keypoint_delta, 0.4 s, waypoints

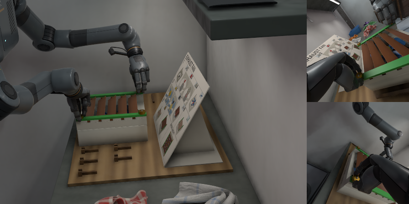R -293 608 1496, 4 99 16, 12 -16 98, 14, tips 15 29 124, 25 61 125, 6 59 124, -14 43 56. L -90 609 1744, 5 99 -14, -33 15 93, 16, tips 17 -31 123, 25 -64 124, 6 -62 125, -13 -40 59. Base. Camera 741, -2 36 93, 100 5 0

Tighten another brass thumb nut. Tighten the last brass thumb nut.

R498496501499501496499499505t498497500i500502500m500503500r500500500 L500499500505498486495503514t504466485i499516494m500519490r500499498 B500500500
